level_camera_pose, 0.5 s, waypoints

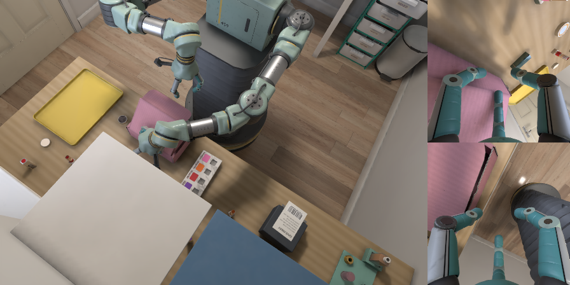R -50 871 575, -6 99 -9, 55 11 83, 65, tips 0 -41 147, 35 20 147, -35 20 147. L -196 960 372, -46 87 17, -67 -22 -71, 51, tips 0 33 146, 29 -17 146, -29 -17 147. Base. Camera 1035, 7 92 38, 100 -7 0
R488718394494599491555511583065t500500500i500500500m500500500 L451740343454587517433478429051t500500500i500500500m500500500 B500500500

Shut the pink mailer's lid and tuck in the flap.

R482713385496600493555508583065t500501500 L452740343454587516434478429051m501497500 B499500500
